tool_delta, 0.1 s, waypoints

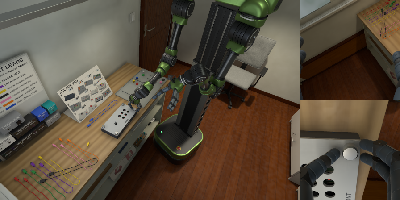R -53 1122 976, 2 100 1, 94 -2 -33, 29, tips 0 -23 146, 12 22 147, -12 22 146. L 109 662 632, -61 53 -59, -49 34 81, 126, tips 0 75 145, 12 -75 147, -12 -74 146. Base. Camera 1184, 5 72 70, 100 -7 0

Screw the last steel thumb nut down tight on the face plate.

R499500500502500397499t500500500i500500500m500500500 L500500500499500500500t500499500i500500500m500500500 B500500500
